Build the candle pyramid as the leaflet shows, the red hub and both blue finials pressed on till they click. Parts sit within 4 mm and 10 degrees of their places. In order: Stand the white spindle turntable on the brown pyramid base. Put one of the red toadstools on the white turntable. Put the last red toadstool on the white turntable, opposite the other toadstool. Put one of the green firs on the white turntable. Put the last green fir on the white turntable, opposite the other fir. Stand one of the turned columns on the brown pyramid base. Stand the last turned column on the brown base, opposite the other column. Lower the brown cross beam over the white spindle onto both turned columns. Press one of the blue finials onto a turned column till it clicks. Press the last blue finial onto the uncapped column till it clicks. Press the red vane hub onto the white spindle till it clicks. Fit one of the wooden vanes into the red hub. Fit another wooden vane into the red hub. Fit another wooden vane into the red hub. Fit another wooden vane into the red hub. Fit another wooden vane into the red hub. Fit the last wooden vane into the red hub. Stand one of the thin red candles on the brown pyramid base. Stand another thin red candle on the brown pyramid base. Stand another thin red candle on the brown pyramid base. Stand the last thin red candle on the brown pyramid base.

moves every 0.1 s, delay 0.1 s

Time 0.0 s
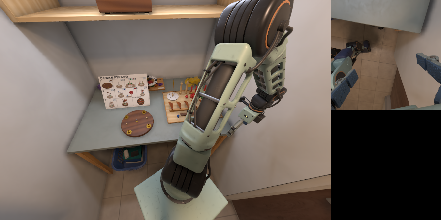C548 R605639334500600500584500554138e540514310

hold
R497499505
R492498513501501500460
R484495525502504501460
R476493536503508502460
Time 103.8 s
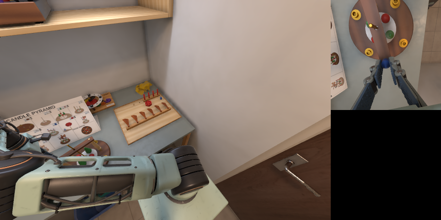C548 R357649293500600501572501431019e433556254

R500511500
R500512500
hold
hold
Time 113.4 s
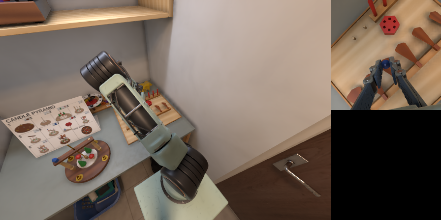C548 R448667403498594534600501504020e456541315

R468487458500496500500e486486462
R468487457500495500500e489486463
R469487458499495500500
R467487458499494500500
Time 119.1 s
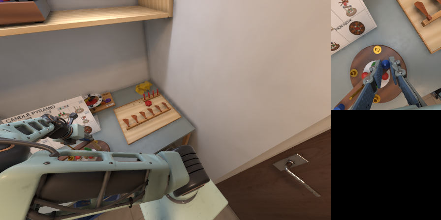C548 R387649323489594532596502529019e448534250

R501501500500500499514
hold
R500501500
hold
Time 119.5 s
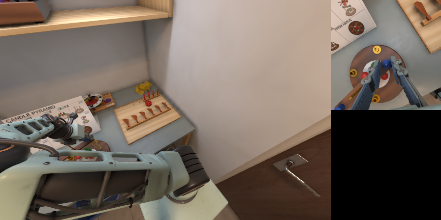C548 R387649323489594532596501529034e448534250

hold
hold
R500497500
R500489500
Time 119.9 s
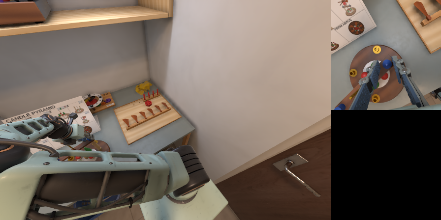C548 R387649323489594532596501529034e448534250

R502484504
R507485511
R514493523
R521502535
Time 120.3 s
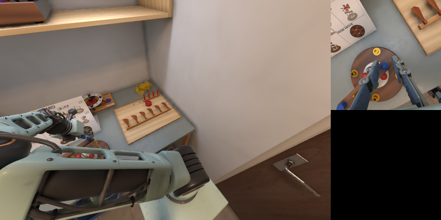C548 R391643328489594532596501529034e450530253

R525509542
R527512544
R528513545
R527513543
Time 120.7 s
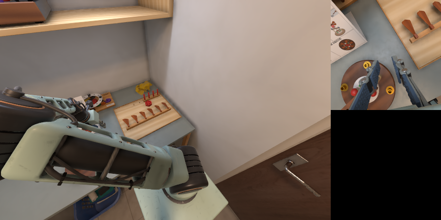C548 R401647345490594532596501529034e450529263

R527514544500501500500e499503537
R527514543499501500500e500505538
R528514544
R528513545499500500500
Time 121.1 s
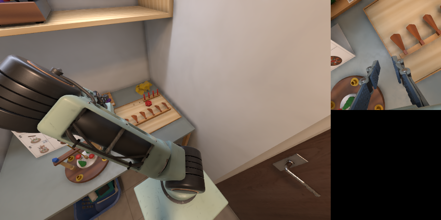C548 R412653364490595531596501528034e450530280

R527513544499500499500
R527514543499500499500
R527514543499500500500
R527513544
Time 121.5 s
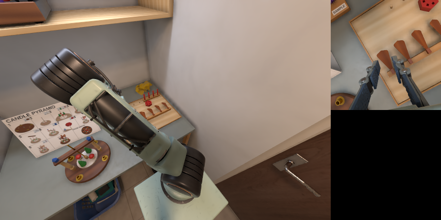C548 R425660385491595529596501528034e453535303

R528513545499501500540
R527514544499501500540
R527514544499500500540e511521535
R528514545499500500535
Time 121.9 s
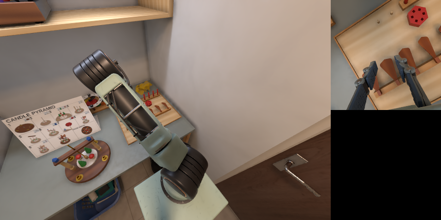C548 R437666404492596527596501527060e458543319

R528514544
R528514544500500500500
R527513544500500500500
R527513544499500500500
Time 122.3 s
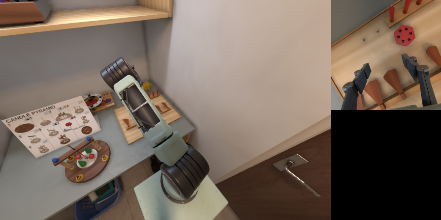C548 R449672424492596525596501527082e465555334

R525514541
R523516537500500499500
R516515526
R508513513
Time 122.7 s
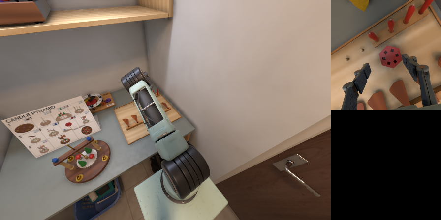C548 R458679439493597524596500527082e473569345

R502509504
R500504501
hold
hold
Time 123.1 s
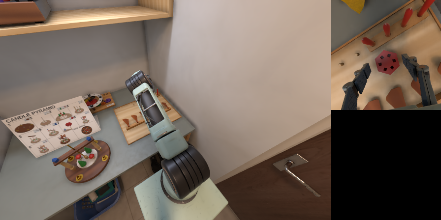C548 R459681440493597524596500527082e473571346

hold
R500506500
R500512500500501501500
R500518500
R500519500500500500490
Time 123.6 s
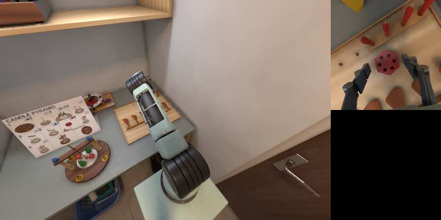C548 R459683440493597525596500527082e473573346

R500515500
R500508500500500500500
R500503500
hold
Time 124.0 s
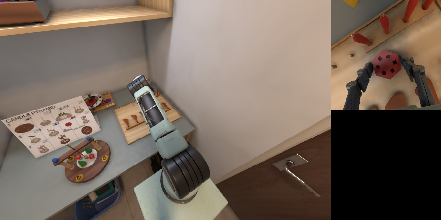C548 R459690440493597524596501527072e474577347

hold
R501500500500500500476
hold
R500500500
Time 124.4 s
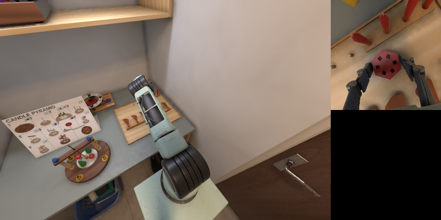C548 R459690440493597524596501527067e474577348

hold
hold
hold
hold
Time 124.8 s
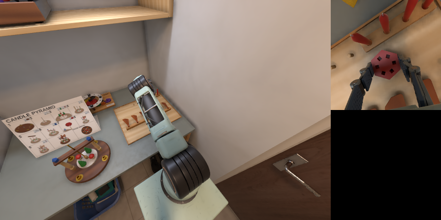C548 R459690440493597524596501527061e474577348

hold
R499492499
R497482496
R489473484500497500500e489470487
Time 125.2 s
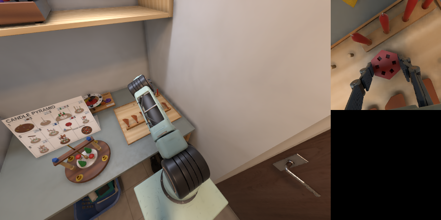C548 R459689440493597524596501527060e474576347

R481471471500495500500e483461479
R475473463500494499500
R472477458499494499500
R471480456499493500500
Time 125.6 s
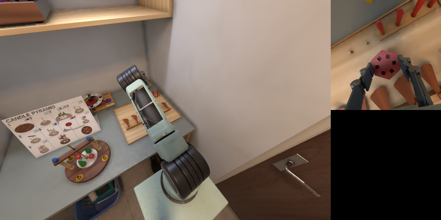C548 R450676427491596525594500534060e466557336

R470481455499493500500
R470481454499493500500
R469482454499493499500
R471482456499493499500
